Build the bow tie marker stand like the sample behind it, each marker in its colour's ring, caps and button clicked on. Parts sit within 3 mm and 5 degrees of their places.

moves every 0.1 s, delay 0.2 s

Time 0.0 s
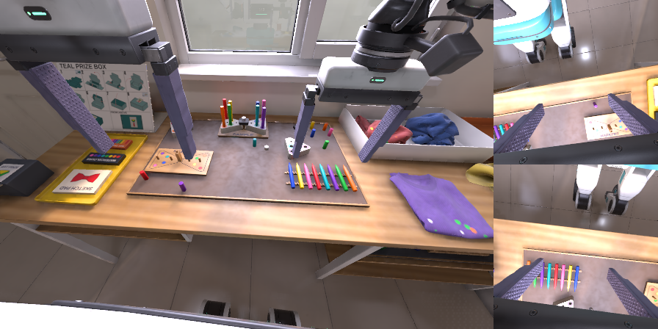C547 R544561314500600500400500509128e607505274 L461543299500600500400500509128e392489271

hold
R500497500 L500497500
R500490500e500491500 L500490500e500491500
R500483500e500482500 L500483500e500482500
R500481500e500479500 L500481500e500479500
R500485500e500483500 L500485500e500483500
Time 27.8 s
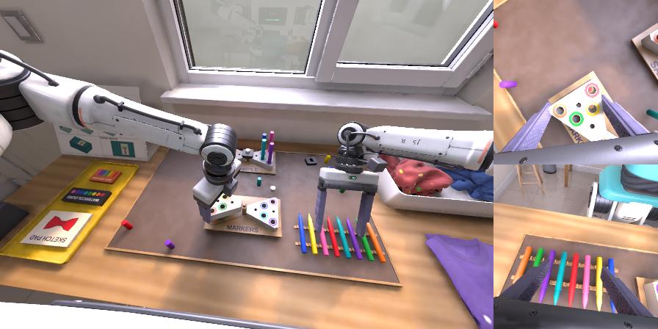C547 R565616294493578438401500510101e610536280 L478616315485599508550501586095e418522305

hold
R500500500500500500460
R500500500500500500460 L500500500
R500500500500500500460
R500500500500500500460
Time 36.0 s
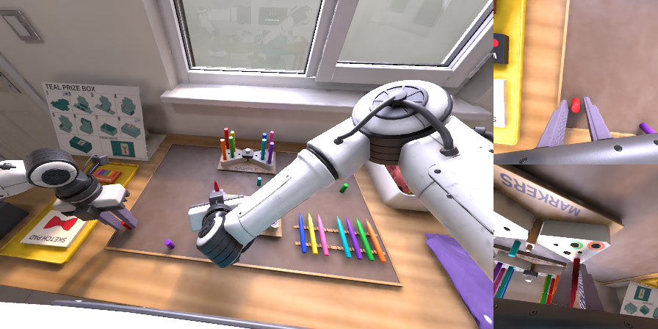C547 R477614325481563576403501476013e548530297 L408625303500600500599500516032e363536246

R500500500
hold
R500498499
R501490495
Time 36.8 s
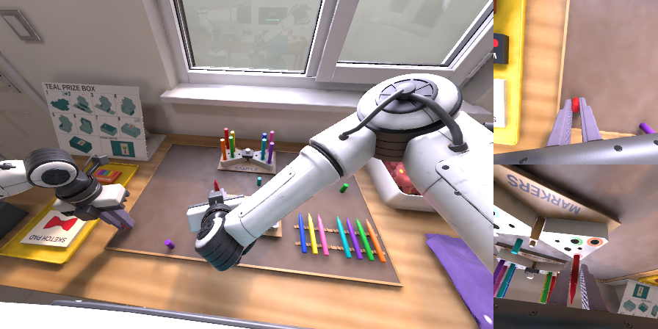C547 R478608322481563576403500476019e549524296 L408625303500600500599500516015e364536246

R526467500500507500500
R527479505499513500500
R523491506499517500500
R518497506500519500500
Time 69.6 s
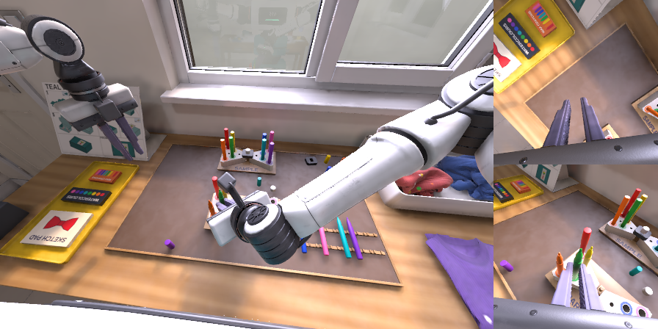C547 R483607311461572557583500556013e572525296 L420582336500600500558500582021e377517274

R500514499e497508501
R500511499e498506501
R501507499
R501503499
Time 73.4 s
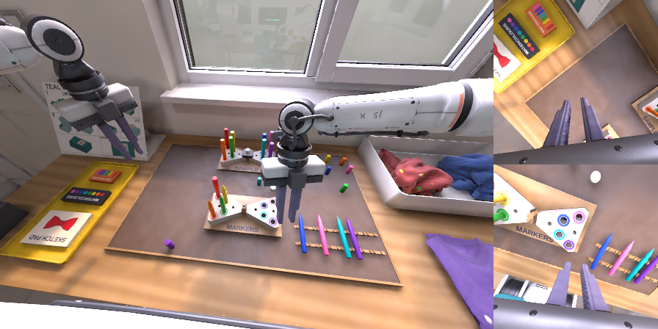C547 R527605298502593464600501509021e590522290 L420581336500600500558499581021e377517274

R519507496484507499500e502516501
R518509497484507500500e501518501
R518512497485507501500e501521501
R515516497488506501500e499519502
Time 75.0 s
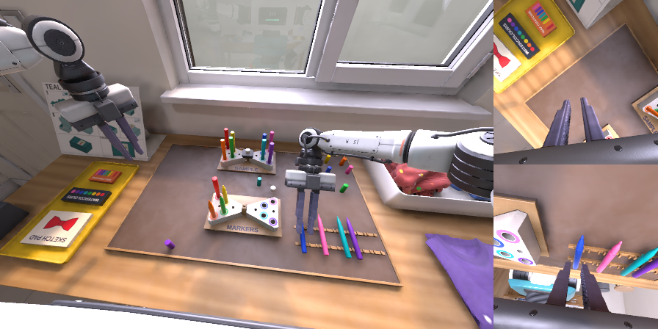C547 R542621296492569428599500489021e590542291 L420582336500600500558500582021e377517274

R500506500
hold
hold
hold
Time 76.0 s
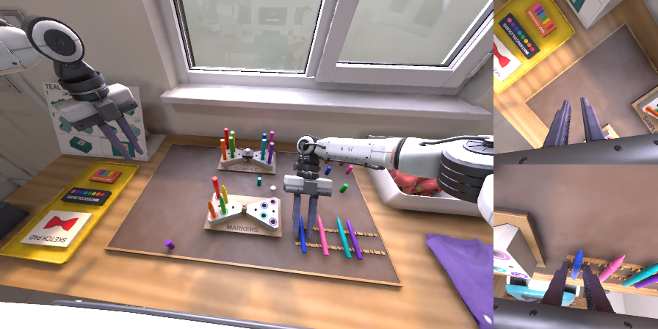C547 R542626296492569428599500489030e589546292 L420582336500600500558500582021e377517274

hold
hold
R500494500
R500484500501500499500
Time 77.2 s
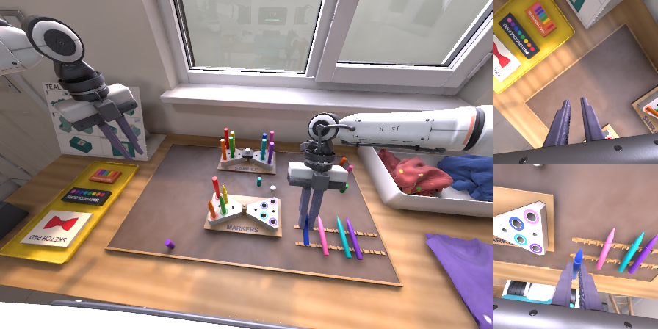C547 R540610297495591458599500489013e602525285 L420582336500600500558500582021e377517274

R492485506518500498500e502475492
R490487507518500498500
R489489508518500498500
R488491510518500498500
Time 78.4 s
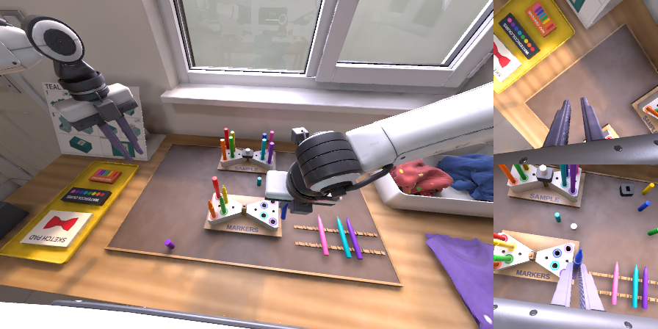C547 R526600308503594535599500490013e593505283 L420581336500600500558500582021e377517274

R486501510518500499500
R486502511518500499500
R485504511515500499500e462509511
R486508510509500499500
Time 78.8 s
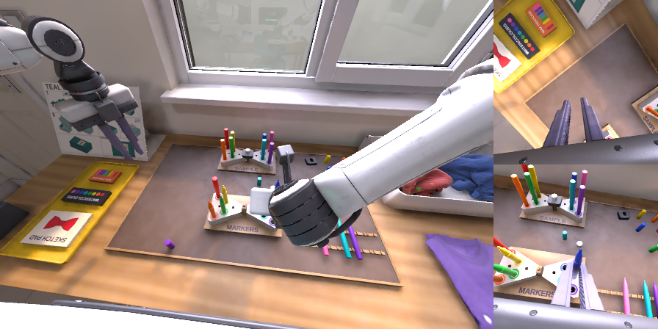C547 R520601313505580559600500490013e578504289 L420582336500600500558500582021e377517274

R490508507504500500500
R496505503502500500500
hold
R500500500
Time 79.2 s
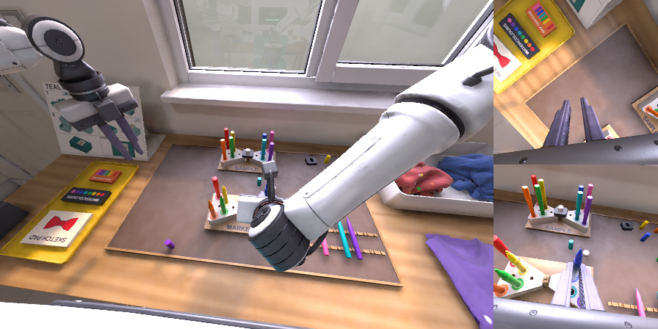C547 R514603317506572569600501490013e566508293 L420582336500600500558500581021e377517274

hold
R500502501
R500506501
R500509501
R500508500
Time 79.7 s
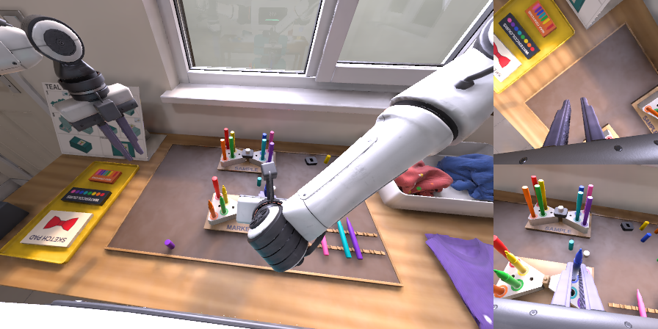C547 R514604317506572569600500490013e565509293 L420582336500600500558500581021e377517274

R501508500
R500511500
R500513500
R500514500e494508503
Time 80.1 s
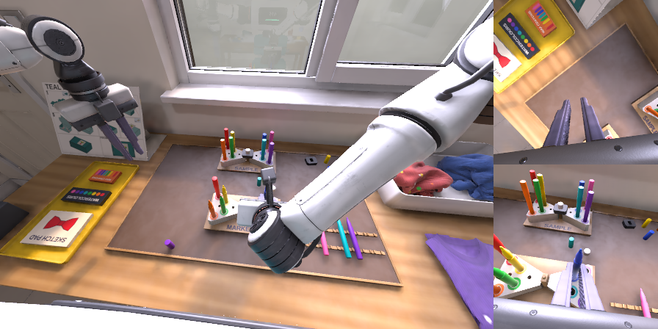C547 R515608317506572569600500490013e564512294 L420582336500600500558500582021e377517274

R500512500
R500508500
R500505500
hold
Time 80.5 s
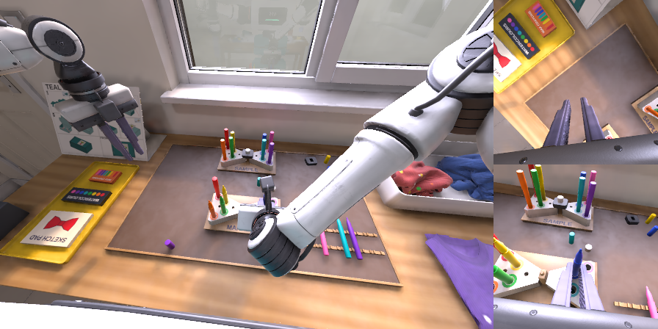C547 R514614317506572569600500491013e562517295 L420582336500600500558500582021e377517274

hold
R500501500499501500517
hold
hold
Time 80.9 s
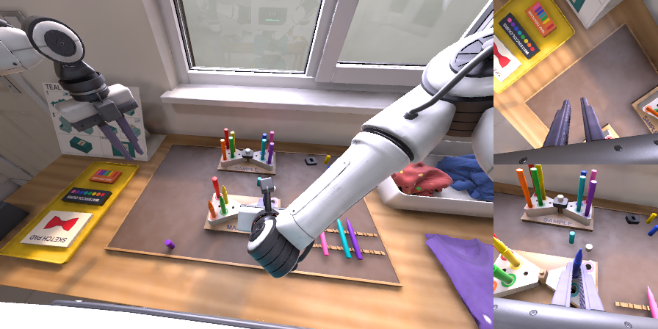C547 R514614317506572569600500490013e562517296 L420582336500600500558500581021e377517274

hold
hold
hold
R500496496
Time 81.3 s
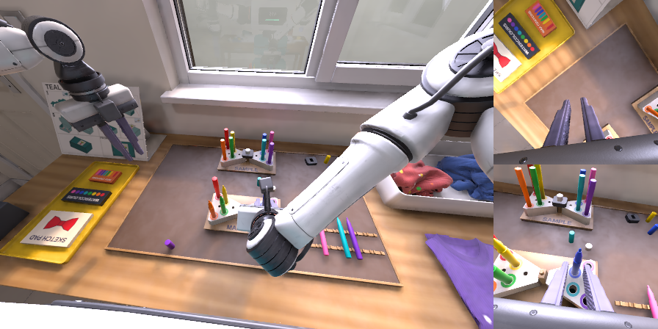C547 R514614317507572569599500490030e562517296 L420582336500600500558500582021e377517274

R499488489
R499478484499500500500
R501470481496500500500e510475492
R504469482491500501500e523471488
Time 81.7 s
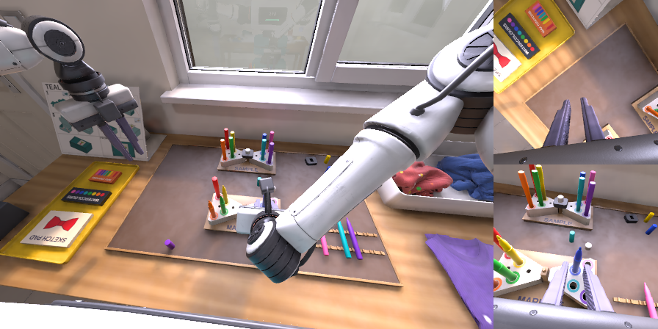C547 R514611314507573568599500490030e562516295 L420582336500600500558500582021e377517274

R507475486486500501500e535474486
R510482488483500501500
R513486488482500502500
R515490487482500502500
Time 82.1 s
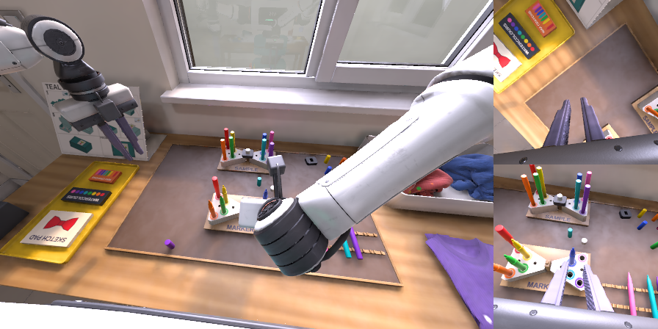C547 R516599307506582556599500490030e571505291 L420581336500600500558500581021e377517274

R516494487482500502500
R517498486482500502500
R518500487482500501500
R519500487482500501500
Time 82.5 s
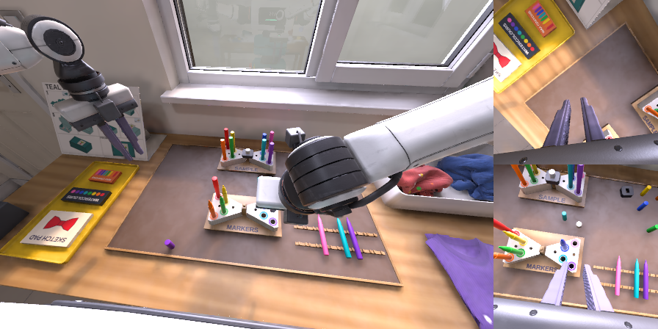C547 R523595301503595532599501490030e589503284 L420582336500600500558499582021e377517274

R519500488482500502500
R520500490482500502500
R521501491482500501500
R522501493482500501500e515510493
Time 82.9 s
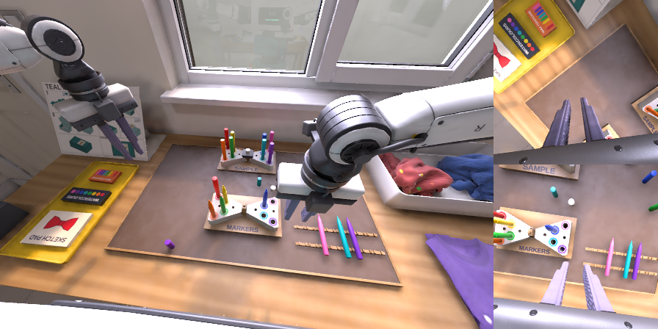C547 R531595296500600505599501490030e601508280 L420582336500600500558499582021e377517274

R522501495482500501500
R523500497483500501500
R523500499483500502500
R522501500482500502500
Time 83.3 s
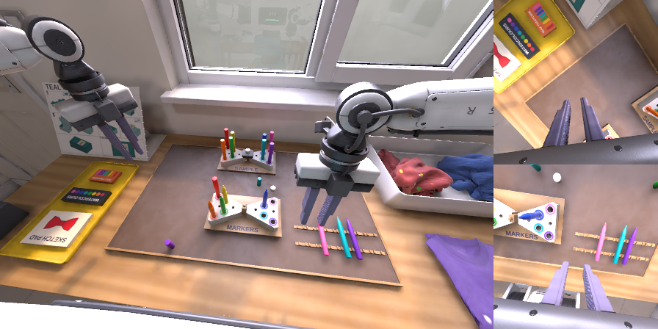C547 R540595293498598478599500489030e608513277 L420582336500600500558499582021e377517274

R522504501482499502500
R520509502483499501500
R517514502483500501500
R513517502482500501500
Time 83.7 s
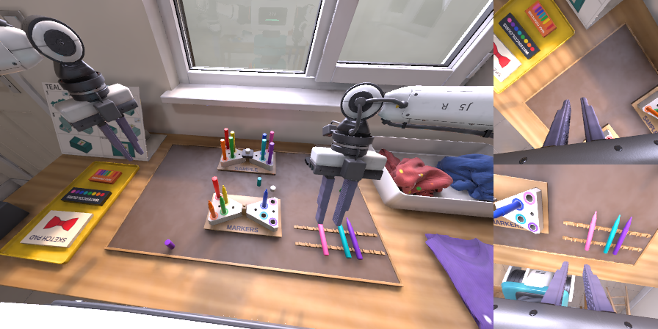C547 R550596293494588453599501490030e610520277 L420582336500600500558499582021e377517274

R510520501482500501500
R508523501483500501500
R505525500484500501500
R503526500488500501500
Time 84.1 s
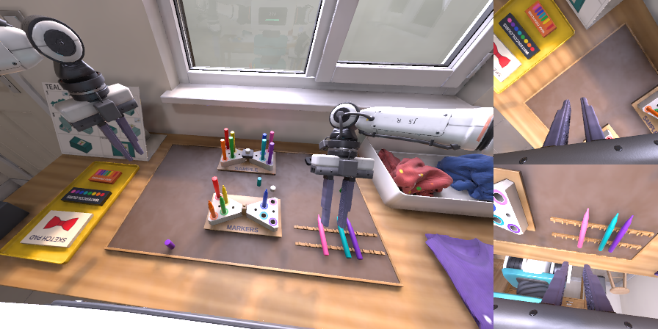C547 R556604294492572431599500489030e605530283 L420582336500600500558500582021e377517274

R502525500493500501500
R501519500
hold
R500502501
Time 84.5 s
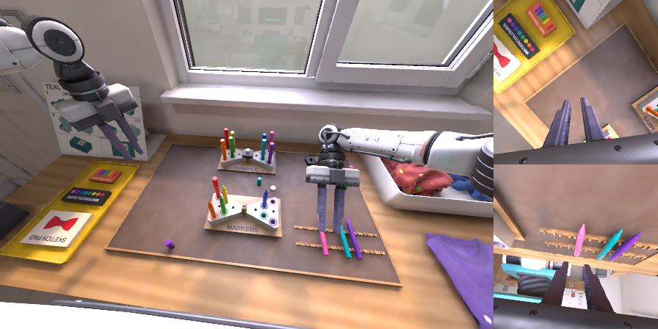C547 R557614294491560420599500489030e597542288 L420582336500600500558500581021e377517274

hold
hold
R500507500
R500514499
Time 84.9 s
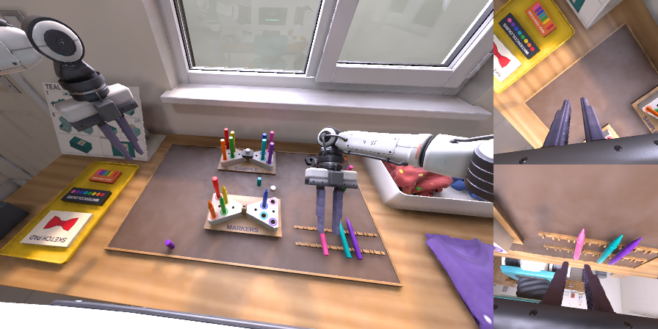C547 R557616294491560421599500489030e596543288 L420582336500600500558500582021e377517274

R500519499
R500520500
R500517500
R500512500
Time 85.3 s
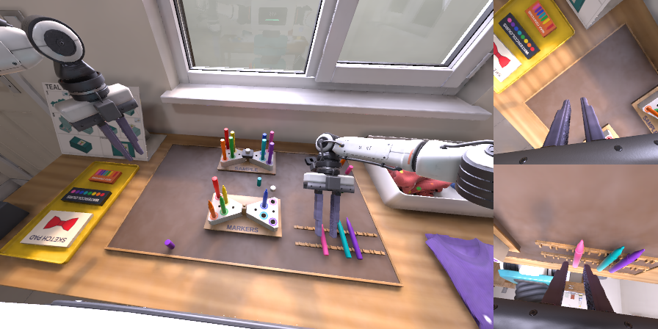C547 R557622294491560421599500489030e595546289 L420582336500600500558500582021e377517274

R500506500
hold
hold
R500500500500500500470
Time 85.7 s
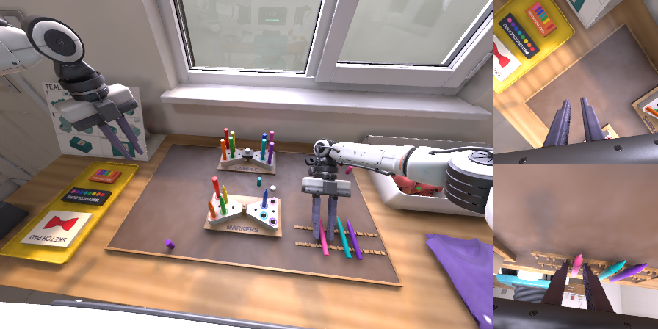C547 R557626294491560421599500489030e593549289 L420582336500600500558500581021e377517274

hold
hold
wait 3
R500498500
R500488500
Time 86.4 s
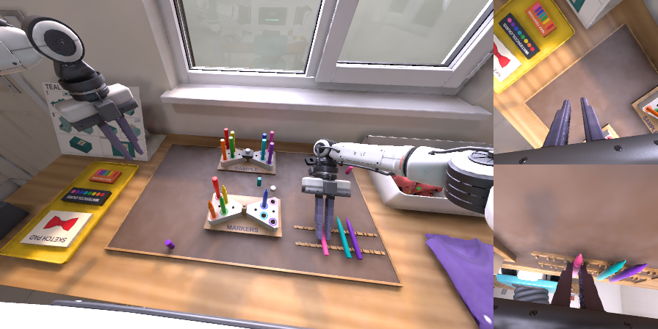C547 R557626294491560421599500489013e593549289 L420582336500600500558500582021e377517274

R500478500503499500500e509481500
R499474501509498499500
R497474502514497498500
R496476503517496499500
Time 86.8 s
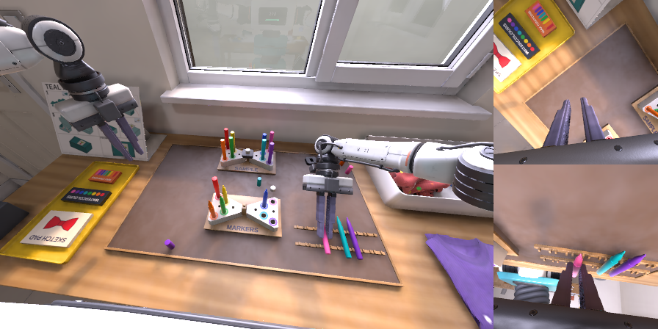C547 R557621294492562422599500490013e595545289 L420582336500600500558500582021e377517274

R495479504517496499500
R493481506517496499500
R491483507518496500500
R489484508518496500500
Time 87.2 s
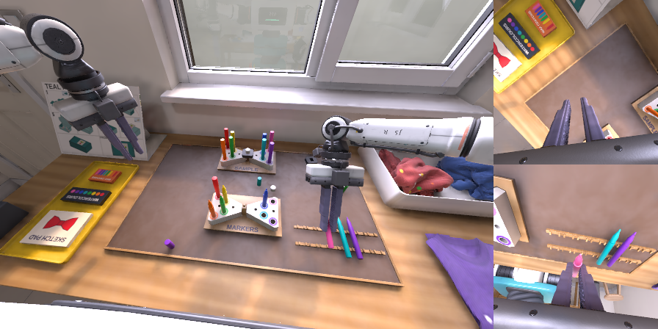C547 R555611295497579439600500495013e604531284 L420581336500600500558500582021e377517274

R488486509518496500500
R486488510518496501500
R485491511518496501500
R485493512518496501500
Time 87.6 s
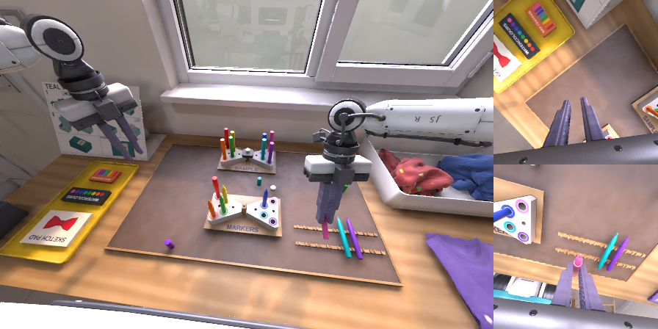C547 R551604299501593463600500502013e608522280 L420581336500600500558500582021e377517274

R484495512518496502500e500487496
R484496512518496502500
R484498512518496502500
R483500513518496502500
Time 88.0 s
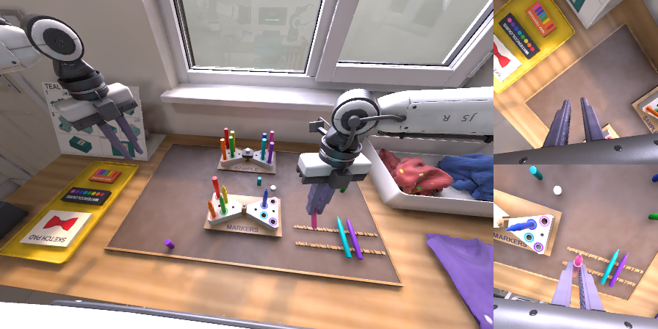C547 R544601303501599489600500508013e608516278 L420581336500600500558500581021e377517274

R483500513518496503500
R484500513519496503500
R484500513519496503500
R483501512518496503500
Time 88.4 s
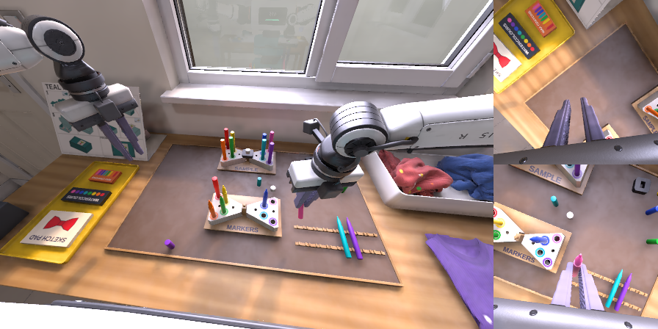C547 R537601309498599517599500514013e608514277 L420582336500600500558500581021e377517274

R483501512518496504500
R483501513518496504500
R483502513516496504500e492510509
R483505513511497503500e488510511
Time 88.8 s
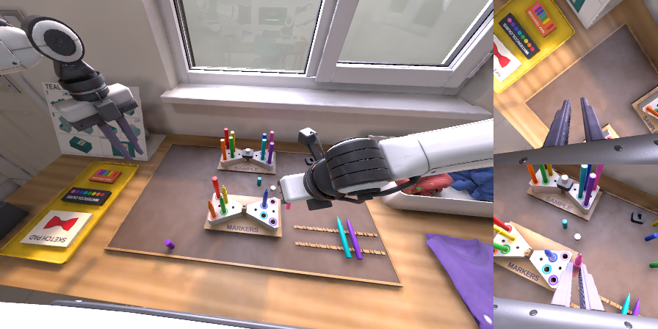C547 R529601314491590543598500520013e606515279 L420582336500600500558500582021e377517274

R486509511507499502500e489511511
R492507507
hold
R500499500500499500500
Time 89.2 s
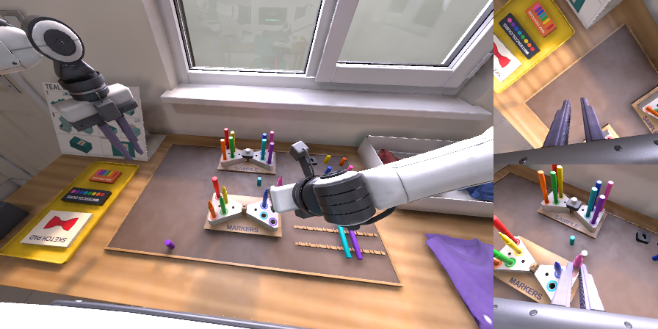C547 R522604320485580558597500524013e601520284 L420582336500600500558500582021e377517274

hold
hold
R500504500
R500508500
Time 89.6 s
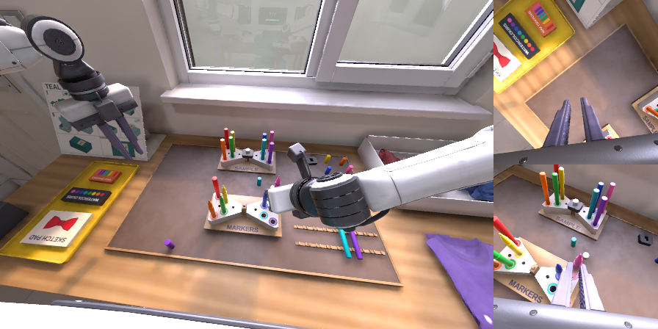C547 R522603320485580558597500525013e601520284 L420581336500600500558500582021e377517274

R500509500
R500508500
R500510500
R500512500
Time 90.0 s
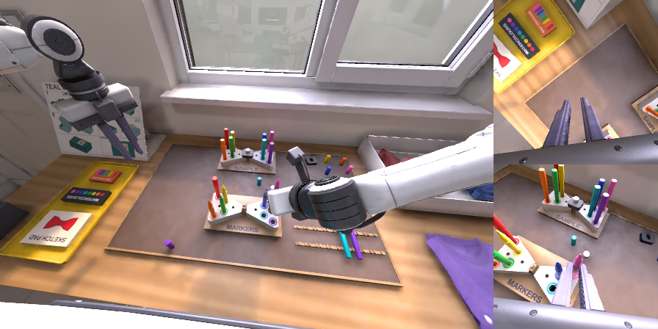C547 R522606320485580558597500525013e601522285 L420581336500600500558500582021e377517274

R500514499
R500513499
R501510499e496504502
R501507499
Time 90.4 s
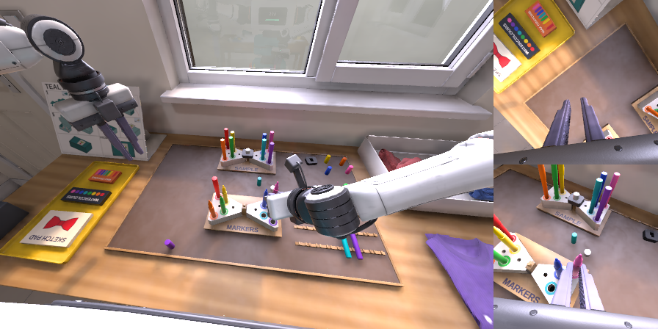C547 R522611320485580559597500525013e600526286 L420581336500600500558500581021e377517274

R500504499
hold
hold
hold
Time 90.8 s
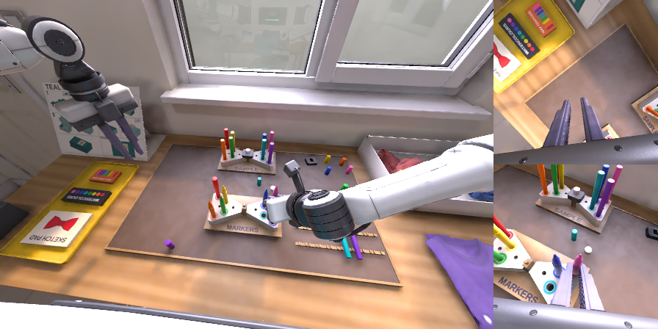C547 R522615320485580558597500525013e600528286 L420582336500600500558500581021e377517274

R500500499500500500510 L500500500500500500511
R500500499500500500506
hold
hold
hold
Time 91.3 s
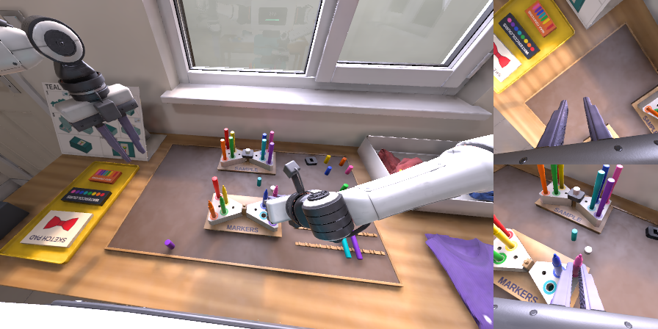C547 R522615320485580559597500525013e600529286 L420582336500600500558500582032e377517274

hold
R501495497 L504496500
R502486491 L510490501
R508480486498501499500 L523487502
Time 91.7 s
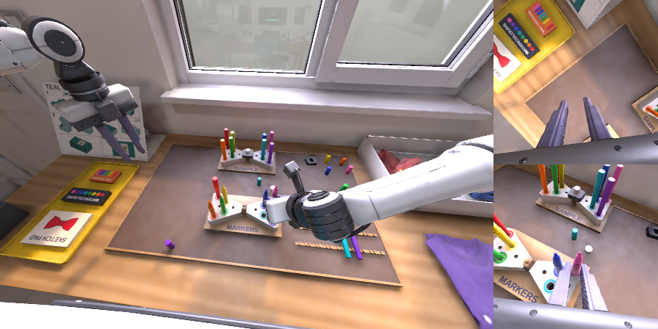C547 R522615320485580558597500525019e600528286 L420582336500600500558500582032e377517274

R515477482495502498500 L538491504
R520482483490502497500e515474484 L548495505e526486524
R521491488486503497500e513476484 L553497506e531485526
R519497491483504497500 L554498505e533488526
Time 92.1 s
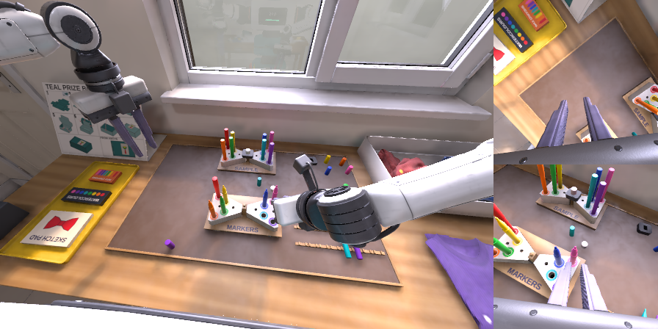C547 R526606313487583554597500523019e603523283 L432577338500600500558500581032e382514279

R518499492482504496500 L555500505e535491525
R518499492482504496500 L554500506e537493524
R519499491482504497500 L554500505e539495522
R519499491482504498500 L554501505500501500500e541496520
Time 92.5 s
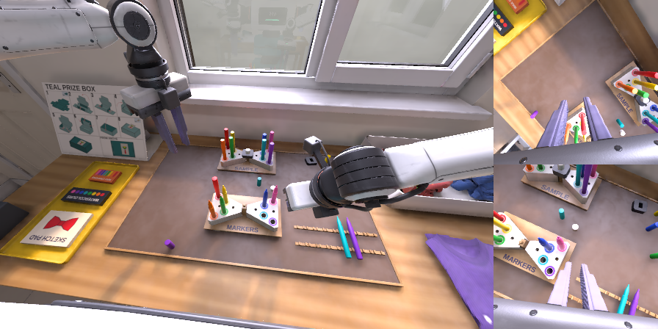C547 R535604309495594532598500518019e608514277 L456577340500600500558500581032e396509290

R519500491482504498500 L554501505e543498518
R518500492482504497500 L554504506e545500516
R518501491482504497500 L553509506500500499500e545504514
R518501491482504498500 L551516505e544509512
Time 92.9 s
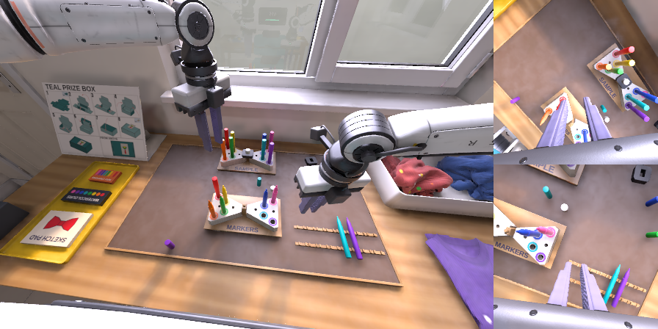C547 R543604305499600506599500512019e610514275 L479577342499600500559501581032e415507299

R519501491482504499500 L548523505e543514510
R519500491482504499500 L542531504e539518508
R519501492482504499500 L535539504e533522507
R518502492482504499500 L526545503e525526506
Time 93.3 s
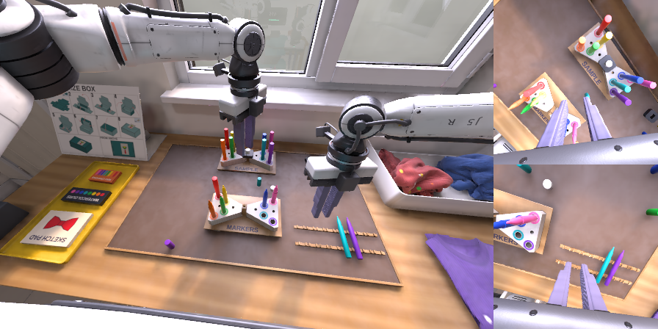C547 R552604301501597476600500505019e610517276 L503587345500600499559501581032e440513306

R518503492483504499500 L517548502e517525504
R518503492483504500500 L509544502
R518503491482504500500 L504535501
R518505491482504500500 L501522500
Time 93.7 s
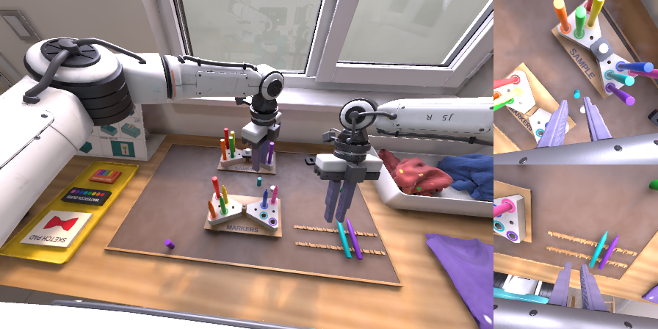C547 R559605298499589454600500499019e610521278 L511605345500600500559501581032e448521307

R518506492483504500500 L500509500
R517509493483503501500
R516512493483503501500
R513517494486503501500
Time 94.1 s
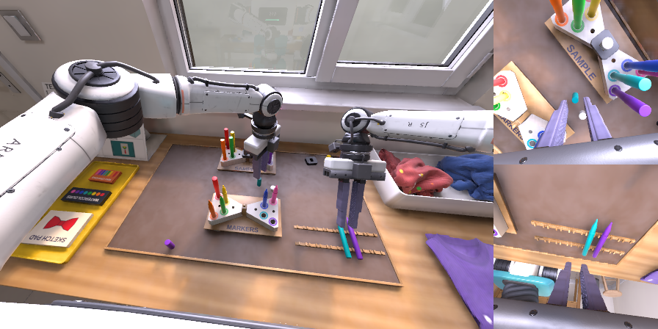C547 R568607294494571430600501492019e607530282 L512613346500600500559500581032e449527308

R509521496492502500500
R505517497
R502508499
R500502500500500500500
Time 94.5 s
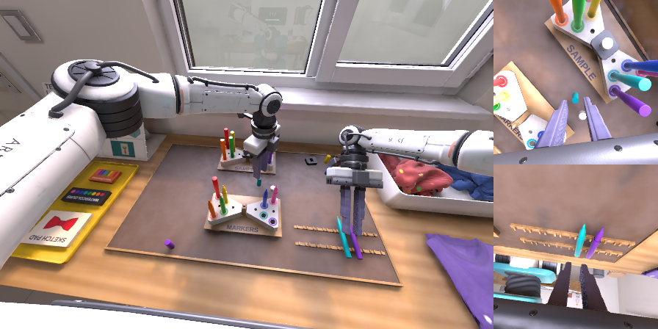C547 R572614292491560421599500489019e603538284 L512613346500600500559500581032e449527308

hold
hold
R500507500
R499514499
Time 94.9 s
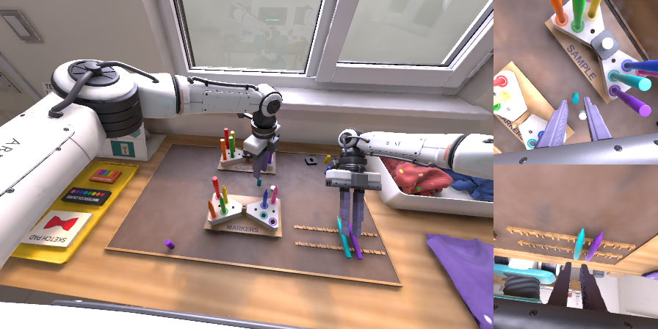C547 R572615292491560420599500489019e603540285 L512613346500600500559500581032e449527308

R499520499
R500521500
R500517500
R500511500
